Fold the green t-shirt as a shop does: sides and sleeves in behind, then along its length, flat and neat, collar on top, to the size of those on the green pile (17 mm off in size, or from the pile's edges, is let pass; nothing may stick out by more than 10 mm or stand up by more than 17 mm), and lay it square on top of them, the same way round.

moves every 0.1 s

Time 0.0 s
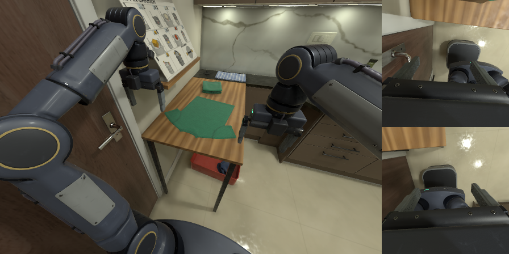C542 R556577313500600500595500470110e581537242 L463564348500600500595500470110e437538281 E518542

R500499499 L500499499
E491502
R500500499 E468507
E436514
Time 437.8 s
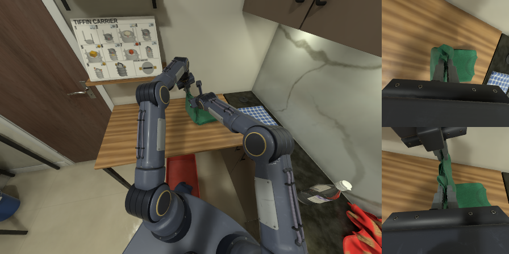C549 R507622411475555579591486539007e551569294 L496624438512592536589474537006e470565340 E529549

hold
hold
hold
hold
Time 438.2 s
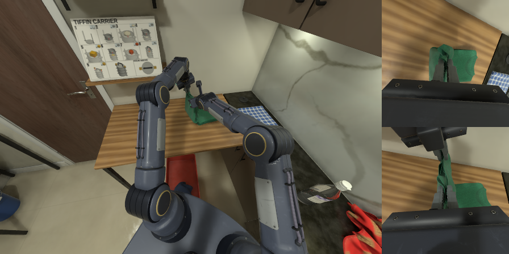C549 R507622411475555579591486539007e551569294 L496624438512592536589474537006e470565340 E529549

hold
hold
hold
hold
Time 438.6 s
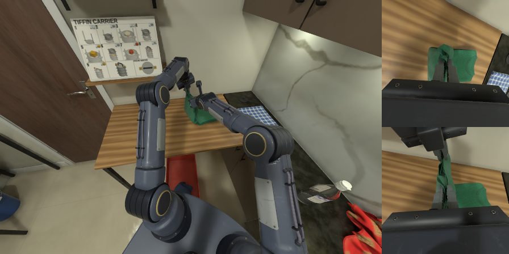C549 R507622411475555579591486539008e551569294 L496624438512592536589474537006e470565340 E529549

hold
hold
hold
hold
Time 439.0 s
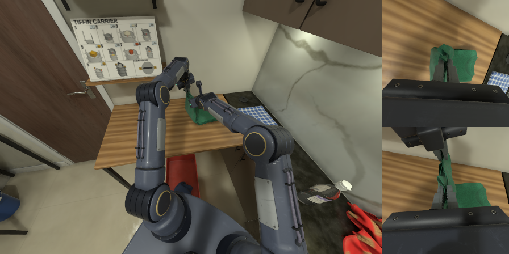C549 R507622411475555579591486539007e551569294 L496624438512592536589474537006e470565340 E529549

hold
hold
hold
hold
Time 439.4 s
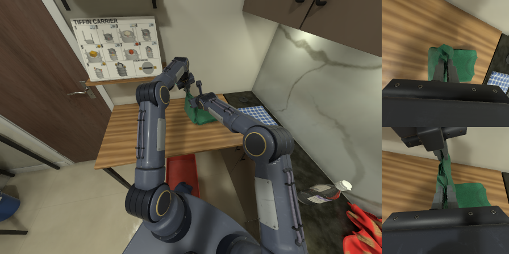C549 R507622411475555579591486539008e551569294 L496624438512592536589474537006e470565340 E529549

hold
hold
hold
hold
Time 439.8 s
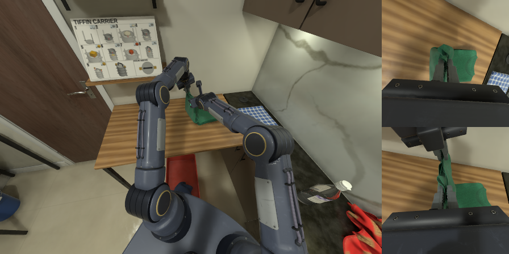C549 R507622411475555579591486539007e551569294 L496624438512592536589474537006e470565340 E529549

hold
hold
hold
hold
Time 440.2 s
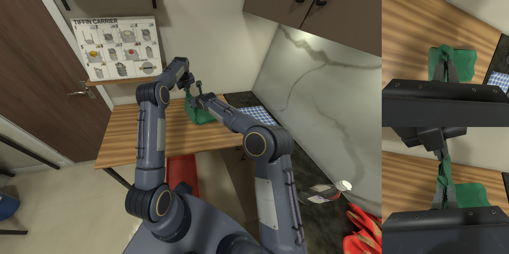C549 R507622411475555579591486539008e551569294 L496624438512592536589474537006e470565340 E529549

R502502499500501501500 L502501499
R504504500 L503504500501499500500
R505506500 L505505501
R506505501500500500500 L507505501
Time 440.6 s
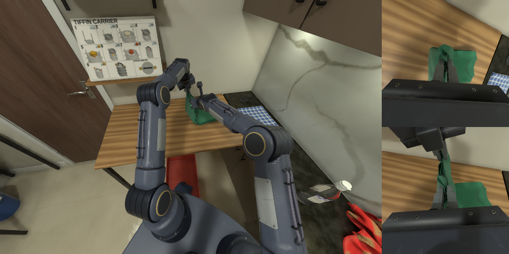C549 R508624412475555579592487538007e552570295 L497626438512592537589474538006e471565340 E529549

R508506501 L508505501
R509505502 L508505502
R509505502 L509505502
R510504502501500499500 L510505502
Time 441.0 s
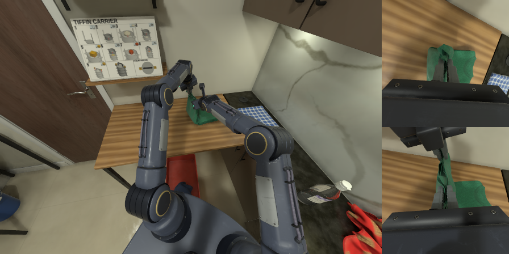C549 R512627413475556579592487538008e554572296 L501629440512592537589474537006e473568342 E529549

R511505502 L511504503501500499500
R512505503500500499500 L512504503
R512506503 L512506503501500499500
R512506503501500500500 L512506503501500499500
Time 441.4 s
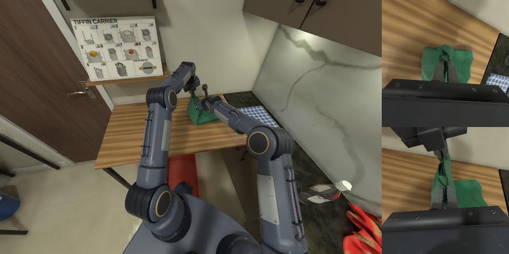C549 R517629415476556580591485538008e557574298 L506631442513592538589472537006e476572344 E529549

R512507503 L512506503502500498500
R512507503501500500500 L512506503502500497500
R512507503502500499500 L511507503502500497500
R512508503 L511508503502500498500
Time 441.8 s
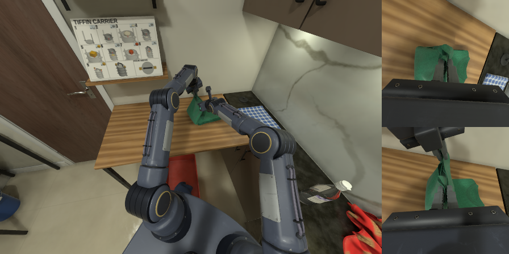C549 R521633417476554581591484538008e560577299 L511635444516590540587468537006e477574345 E529549

R512509503 L512508503502500498500
R513508503 L513508503502500497500
R512508503501500499500 L512509503
R513510503 L511509503501500498500
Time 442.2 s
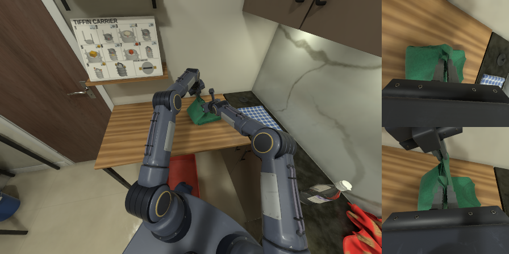C549 R527637420477554581591483538008e563581301 L516639446519589542586465536006e480578347 E529549

R511510503501500499500 L511510503501500497500
R512510503501500499500 L511509503502500497500
R511510503501500499500 L511509503502500498500
R511509503501500498500 L511509503502500497500
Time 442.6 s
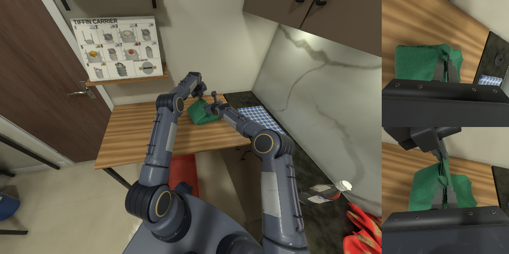C549 R532642422478553582591481538008e566585302 L521644448522587543585461535006e482582349 E529549

R511510503 L511510502501500496500
R510510502501500498500 L510510502502500496500
R511509502501500498500 L509509502502500496500
R510509502501500498500 L509509502502500495500
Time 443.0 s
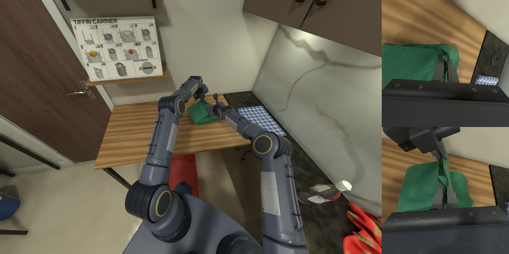C549 R536647424479553582590478537008e568589303 L525649450527585545582455534006e482586350 E529549

R510510502501500498500 L509509502503500495500
R509509502501500498500 L509509502503500495500
R509510501501500498500 L509509501502500495500
R508509501501500498500 L508508501502500496500
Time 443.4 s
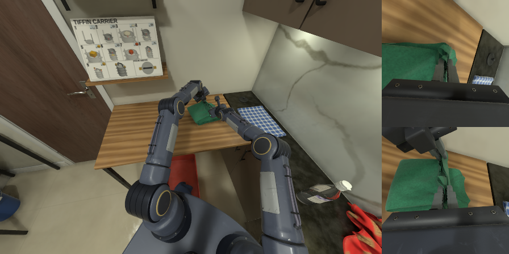C549 R540652425481553583589474537008e569594304 L529653451534581548579448533006e482589351 E529549

R508508502501500498500 L507507502502500496500
R507509501501500497500 L507508502502500495500
R507509501501500497500 L506508501502500495500
R506507501502500498500 L506507500502500496500
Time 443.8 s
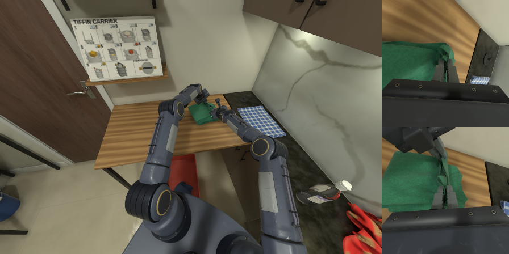C549 R543656427482553583588470537008e569598305 L532657453539578550575442532006e481592352 E529549

R506507500502501498500 L505506500502500497500
R506506500501501498500 L505507500501500497500
R504506500501500498500 L504506500501500497500
R504505500501500498500 L503505500502500497500
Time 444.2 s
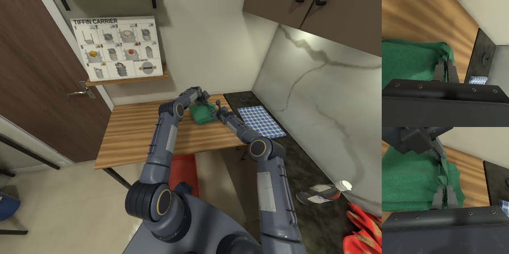C549 R545659428484551584587467536008e569600306 L534661454542575551573438531006e480595353 E529549

R502503498 L502502499
hold
L501498498500500500500
hold
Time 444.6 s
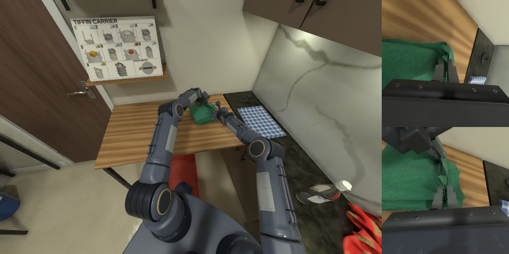C549 R546660428485551585587466536008e569601306 L534661454543574552572437530006e480595353 E529549

hold
R502500499 L501500498
R503500499500500499500 L502500498500500499500
R503500499 L502500499
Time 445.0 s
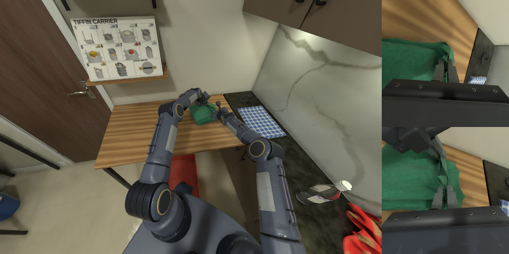C549 R547661428485551584587466536008e569602306 L535662454543574552571437530006e480596353 E529549

R503499500501500499500 L502500499500500499500
R503500500 L502501499
R503500499500499499509 L502501499500500499510
R503499499 L502499499
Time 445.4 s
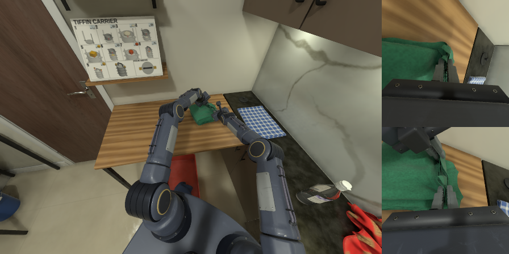C549 R548661428485551585586465536008e570603306 L535662454544573552571436530006e480597353 E529549

R503498499500500499523 L502498499501500500524
R504498499501500499500 L504496499501500499500
R505496500501500498537 L505495500501500498529
R507496501501500498500 L505494501501500498500
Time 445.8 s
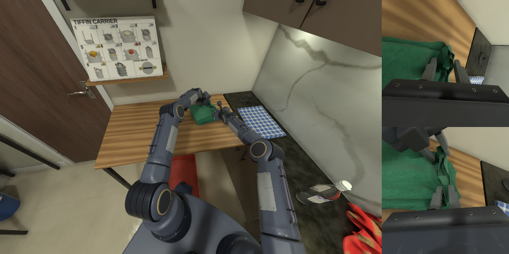C549 R549660429486551585585463536020e570604306 L537661455545572552570435530043e481598353 E529549

R507496501501500498536 L506493501501500498513
R508496501501500498500 L507493501501500498500
R508495501501500498513 L507494500501500498506
R507496501501500498500 L506494500501500498500
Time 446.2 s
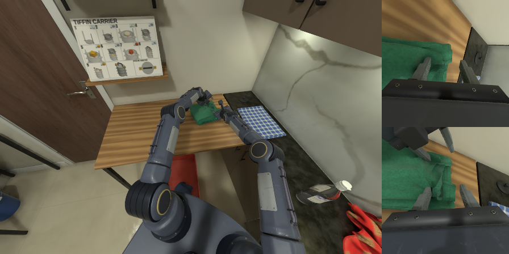C549 R553659431487550585584460536062e571605306 L539659456547570553568432529062e482599353 E529549

R506496500501500498500 L506494500501500498500
R505496500 L504496500
R503497499 L502497500
L501498499
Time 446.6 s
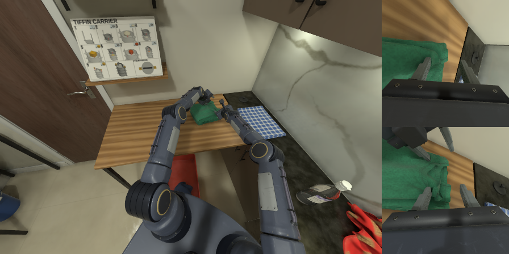C549 R555658431488550586583458536062e572606306 L541658457549569554566431529062e483600354 E529549

R500499498
hold
hold
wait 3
L500498497
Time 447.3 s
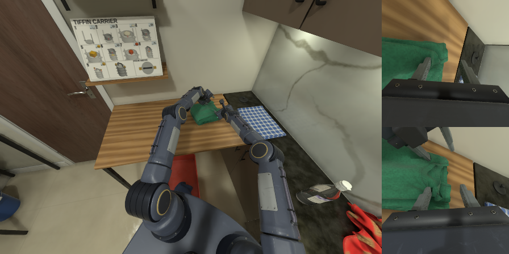C549 R555658432488550586584458536062e572606306 L541658457549569554566431529062e483600354 E529549

hold
hold
hold
hold
R500496497 L499496498
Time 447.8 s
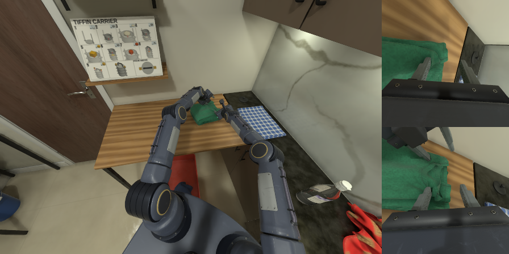C549 R555658431488550586584458536062e572606306 L541657456549569554566431529062e483600353 E529549

R499493497 L499494497
R498491497 L498491497
R498491497 L498490497
R498490497 L498490497
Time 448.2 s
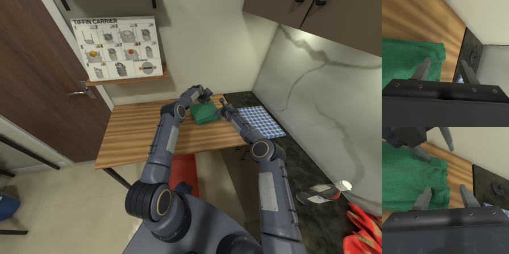C549 R554655431488550586584458536062e572604306 L540654456549569554566431529062e482597353 E529549

R498489497 L499490497
R498489497 L499489497
R498490497 L498490497
R498492497 L498491497
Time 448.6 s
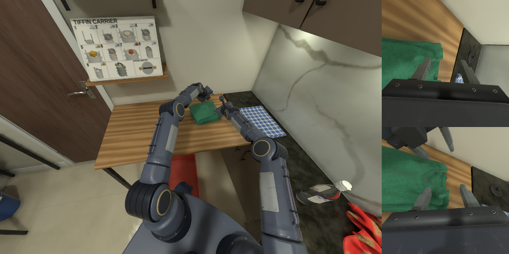C549 R553651431488550586584458536062e571600305 L539650456549569554566431528062e481594353 E529549

R499493497 L499492498
R500495497
hold
R500498498501500500500
